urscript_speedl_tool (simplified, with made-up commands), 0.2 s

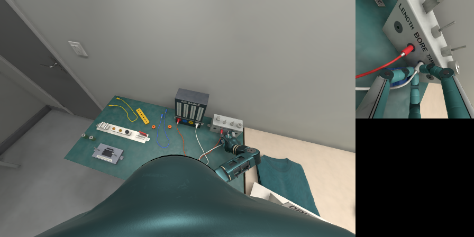R 350 744 349, 21 57 79, 92 -38 3, 9, tips 0 -11 151, 18 10 151, -6 4 150. Base. Camera 1598, 0 83 55, 100 0 0

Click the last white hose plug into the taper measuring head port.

speedl(in_tool([-0.008, -0.003, -0.017, 0.00, 0.00, 0.00]), a=5)
rq_move(198)
set_thumb([0.000, -0.036, 0.007])
set_index([0.024, 0.010, 0.010])
set_middle([-0.042, 0.027, 0.004])
set_base([0.002, 0.000, 0.00])
